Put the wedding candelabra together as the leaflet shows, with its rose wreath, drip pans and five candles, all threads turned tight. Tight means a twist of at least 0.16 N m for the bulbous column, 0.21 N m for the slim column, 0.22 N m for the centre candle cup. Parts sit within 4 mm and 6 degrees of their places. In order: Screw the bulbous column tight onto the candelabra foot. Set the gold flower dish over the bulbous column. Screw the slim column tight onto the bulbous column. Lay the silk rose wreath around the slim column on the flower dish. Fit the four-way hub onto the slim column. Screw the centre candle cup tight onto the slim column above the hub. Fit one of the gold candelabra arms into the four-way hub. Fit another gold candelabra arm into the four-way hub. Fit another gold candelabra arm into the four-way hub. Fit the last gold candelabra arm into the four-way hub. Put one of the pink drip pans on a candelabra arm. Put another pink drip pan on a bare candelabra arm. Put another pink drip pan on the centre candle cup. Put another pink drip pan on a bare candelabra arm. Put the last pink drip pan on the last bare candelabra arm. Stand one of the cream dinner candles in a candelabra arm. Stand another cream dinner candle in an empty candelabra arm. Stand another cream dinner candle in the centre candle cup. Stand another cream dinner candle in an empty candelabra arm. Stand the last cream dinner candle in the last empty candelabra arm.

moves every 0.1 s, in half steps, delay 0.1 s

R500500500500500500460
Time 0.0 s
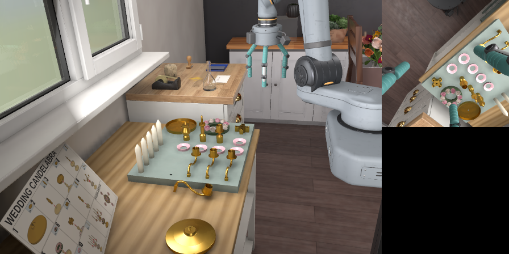C526 R559606560500600501474501403128e577510508

R487506506500504500460
R468518513502512502460
R443530523503522504460
R422540533503530506460
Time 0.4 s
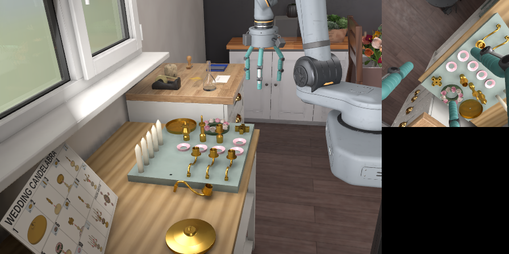C526 R555609562499600501468501405114e575511510

R411548538505534505460
R405550539505536507460
R403550540505536507465
R403550542506536509500
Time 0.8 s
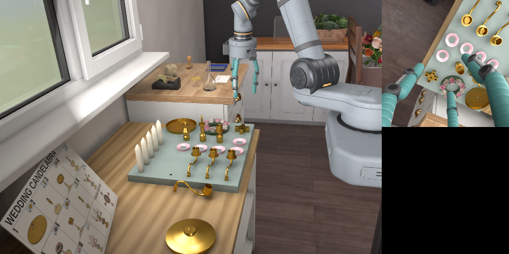C526 R535619571496600504445501417078e563518520

R401550542506536509500
R403550542506536509500
R403550542506536509500
R403550542506536511500
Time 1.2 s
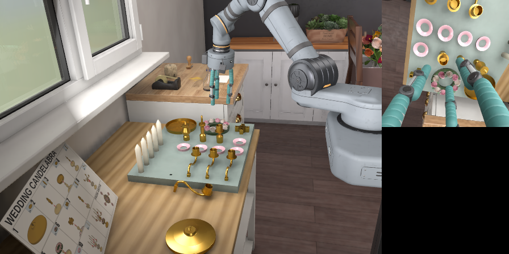C526 R514631580493599507424500435056e550529529

R401550542504536512500
R401550542504538512500
R405550541504536512500
R409552541504532512500
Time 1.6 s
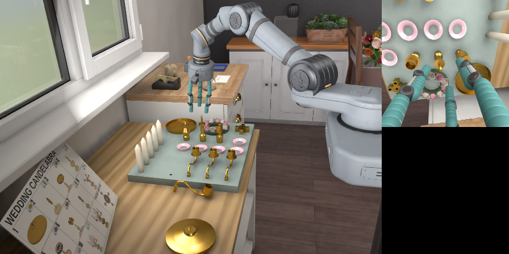C526 R493642588490599511409495459056e537547535

R426556534504526512500
R457568523503516508500
R480568513503506506500
R491552507
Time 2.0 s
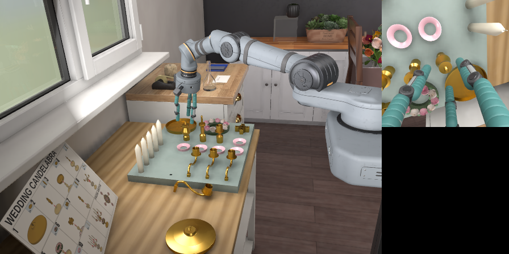C526 R481655593487598514404491474056e530570540

R497530505
R498512502500500502500
hold
hold
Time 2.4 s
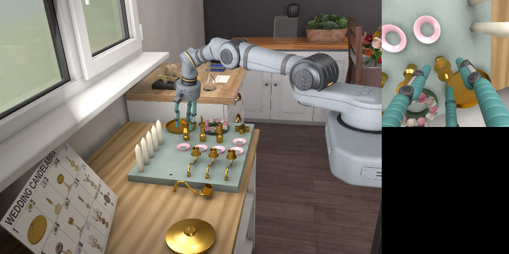C526 R480661594485598515404490474056e530576541

hold
R500514502
R499528504
R501536504
R500536502
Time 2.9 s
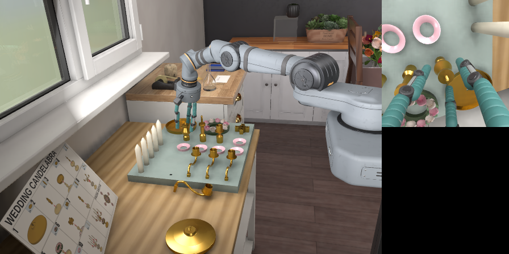C526 R480664594485598515404490474056e530579541

R498530500
R498522500
R500512500
R500504500
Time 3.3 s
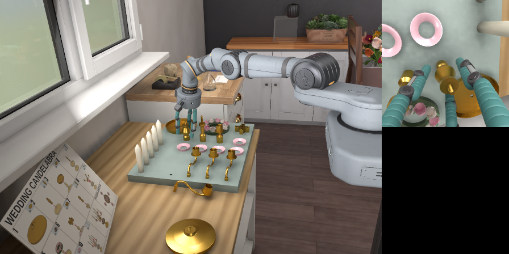C526 R480670594486598515404490474056e530586542

hold
hold
R500500500500500500469
hold
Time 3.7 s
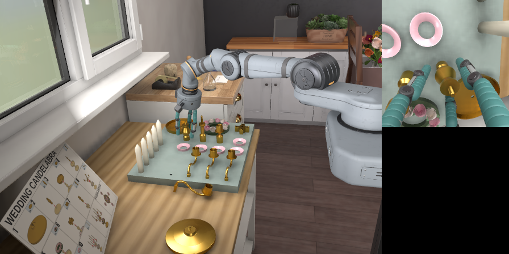C526 R480671594485598515404489474056e530585541

R500500500
hold
hold
hold
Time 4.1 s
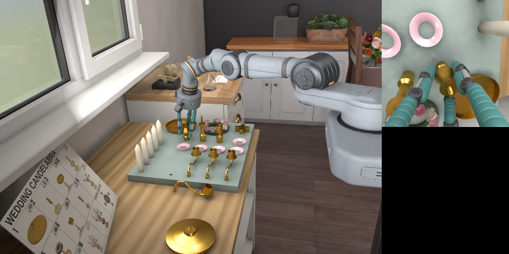C526 R480671594485598515404489474037e530585541

hold
hold
R500498500
R500480500
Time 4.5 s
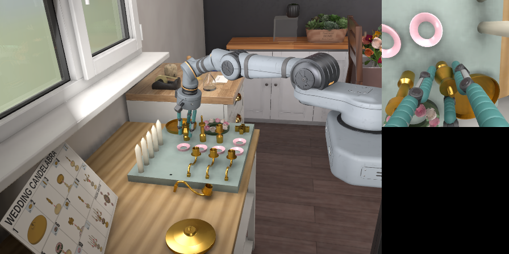C526 R480671594485598515404489474037e530585541

R500458498
R497446478502488498500
R493450453501474494500
R487470419500456488500
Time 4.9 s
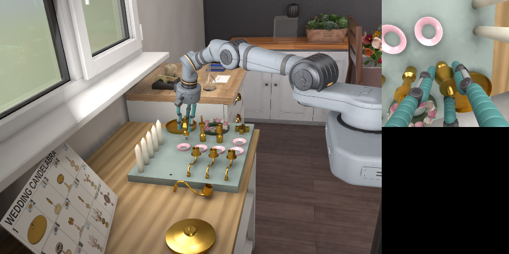C526 R480663592485598514406490468037e529576540

R485490393500442486500
R481500381500436486500
R483498379500434486500
R485500379498432488500
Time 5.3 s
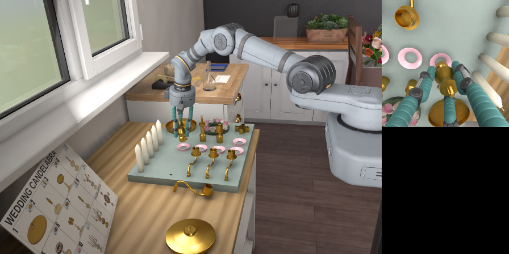C526 R476660569489599510428499431037e524561529

R486500383496434488500
R488500383494434489500
R491500382494434491500
R495500381495434493500
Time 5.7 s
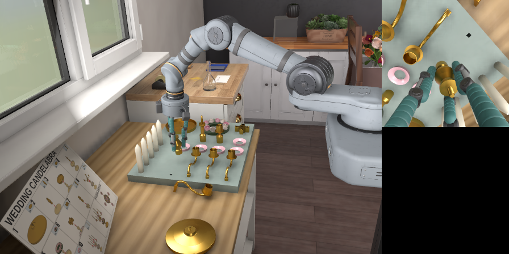C526 R472661543494600504472502404037e518553516

R499500381493432493500
R506500382493432493500
R510500383493434495500
R514500382491432497500
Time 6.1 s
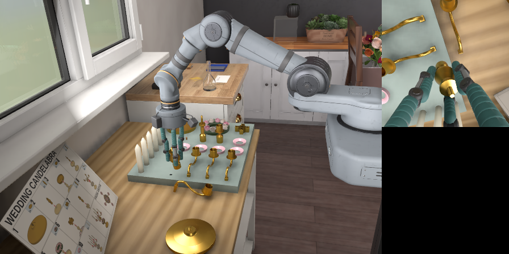C526 R472661517498600498523498403037e514548504

R516498384489432498500
R522498385489434498500
R526500384489434498500
R528500384488434500500
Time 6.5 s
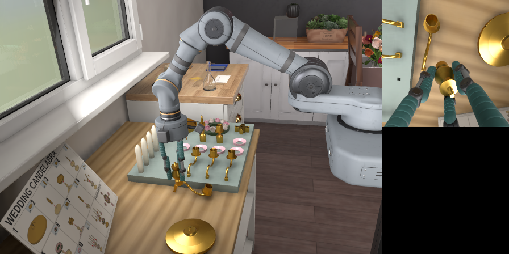C526 R476661491502600492568492427037e513543491

R529500386488434500500
R529500388486436502500
R529500388486436502500
R527500401486442502500e505502455
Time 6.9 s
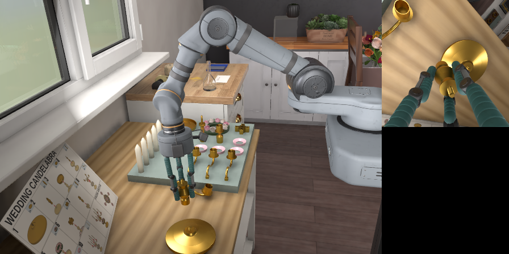C526 R482661466507599486595489469037e512541478

R522504420488454502500
R513516451492472503500
R505524479496488503500
R501516494
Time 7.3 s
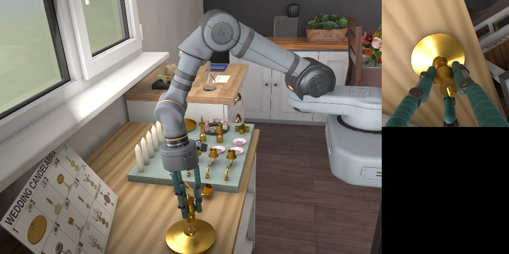C526 R486664450510598483599490500037e512542468

hold
hold
R500500502
hold
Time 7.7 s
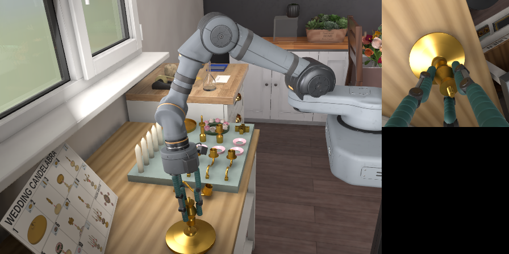C526 R486665450510598482600490500037e512544468

R498502498
R495504497
R493506495
R493506495
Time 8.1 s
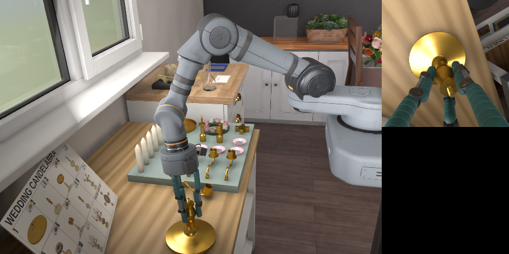C526 R486666450510598482599490500037e511544468

R498506498
R500506500
R500508500
R500510500
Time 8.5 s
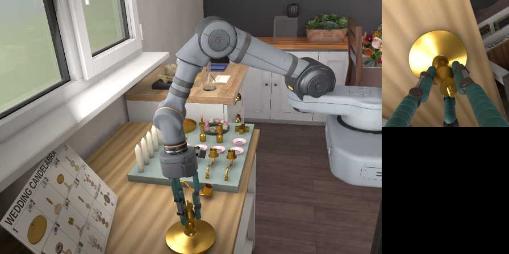C526 R485668449510598482600490500037e510546467

R500510500
R500508500
R500504500
R500498500
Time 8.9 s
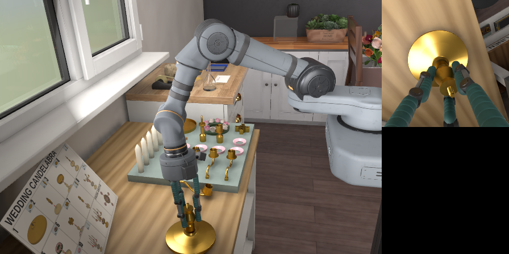C526 R485669449510598482599490500037e509548467

hold
hold
hold
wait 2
R500500500500500502512
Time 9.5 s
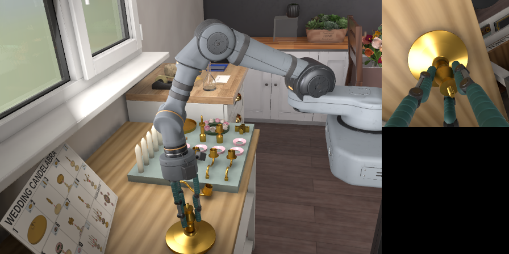C526 R485669449510598482599490500037e509547467

hold
hold
hold
R500500500500494500500
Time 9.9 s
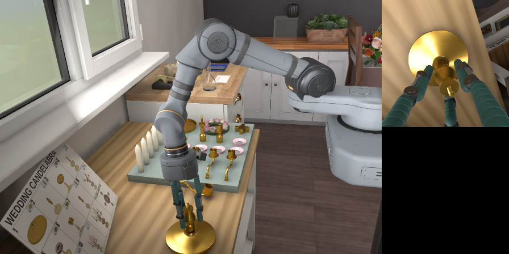C526 R485669449509598482600491500049e510547467

R500500502501478504500
R500500500502462510500
R500500500504446514500
R500500500504434514500
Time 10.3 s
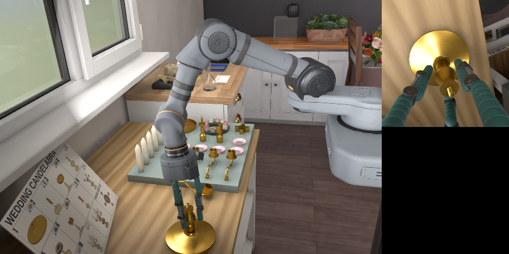C526 R485669449508598484599494515049e510547466

R500500500504428514500
R500500502506426513500
R500500502508426511500
R500500500508428511500
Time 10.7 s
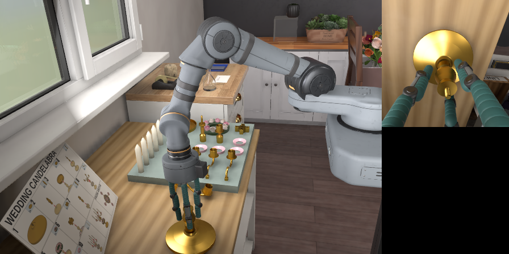C526 R485669449504600491577502564049e512546463

R500500498507436509500
R500500500507448505500
R500500500505462503500
R500500500502476502500
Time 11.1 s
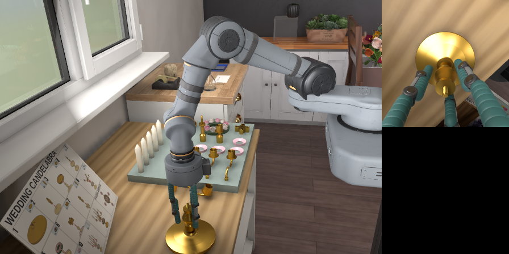C526 R485669449500600498538501592049e514545459

hold
hold
R500502500500508500484
R500502500500522500500
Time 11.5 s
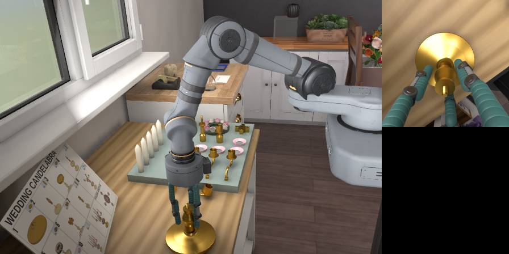C526 R485669449500600499528501596049e514545459

R500500500502560500500
R500498500502598500500
R500500502500616500500
R500500502500618500500
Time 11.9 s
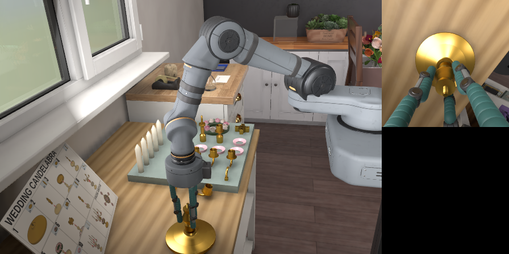C526 R485670449500600500566500576038e513545458

R500500502500618498500
R500500502500616498500
R500500502500618498500
R500500502502618498500
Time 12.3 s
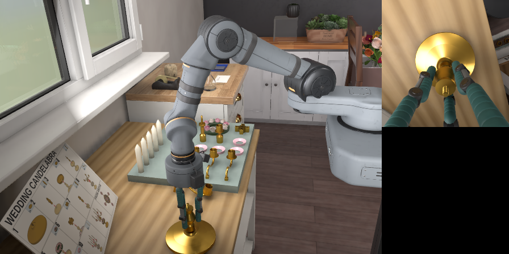C526 R485670449500600500600500497037e513544457

R500500500502616498500
R500498500500616500500
R500498500500618500500
R500498500500618498500
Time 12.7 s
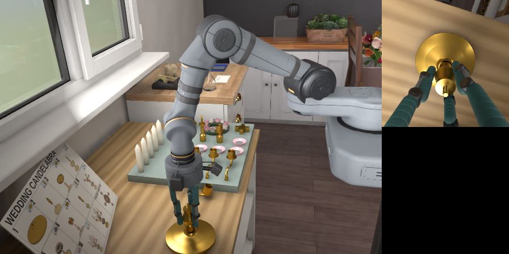C526 R485670449500600499560500420037e511544456

R500498500500616498500
R500498500500616500500
R500498500502618500500
R498498500502618498500
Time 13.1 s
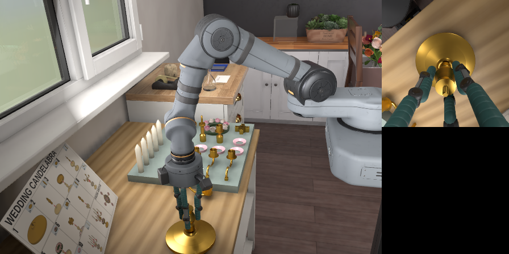C526 R485670449500600499476499403037e511543455

R498498500500616500500
R498500500502616500500
R498500500502616500500
R500500500502616500500
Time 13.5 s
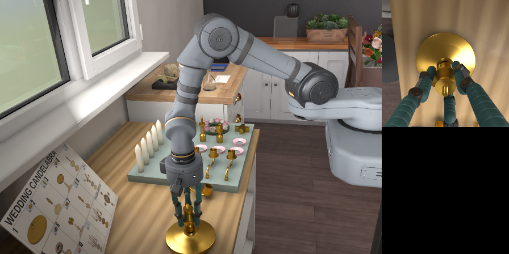C526 R485670449500600499409500458037e510543454

R500500500500618500500
R500500500500618500500
R500500500502616498500
R500500500502608498500
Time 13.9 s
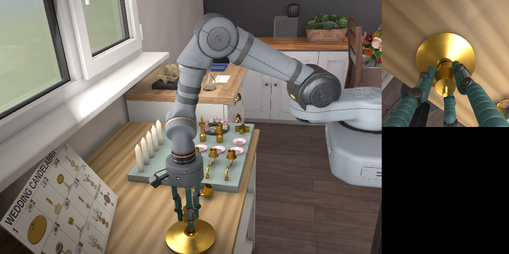C526 R485670449499600499410500544037e510542453

R500500500500568500500
R500500500500524500500
hold
hold
